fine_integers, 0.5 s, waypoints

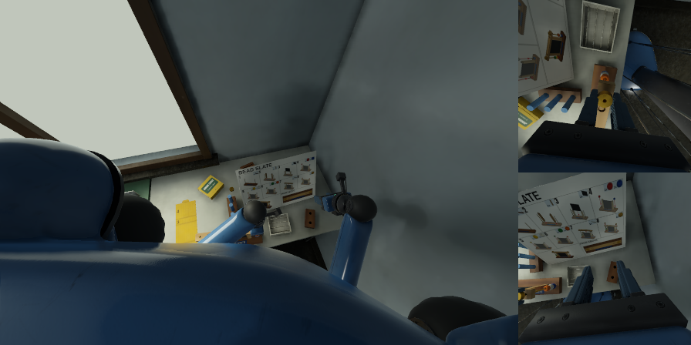R 422 -154 305, 43 24 -87, 50 -87 1, 44. L 252 80 196, 0 0 -100, -91 -41 0, 26. Base. Camera 94 19 966, 48 14 -87, 29 -96 0
42194,-15382,30498,-28177,-7562,-7537,4394,25231,7980,19636,26344,-17046,-10,2581,0,0,0

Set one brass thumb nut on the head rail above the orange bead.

42255,-15354,30500,-28178,-7563,-7537,4394,25231,7980,18436,26474,-16894,11,1774,-3,-13,-1
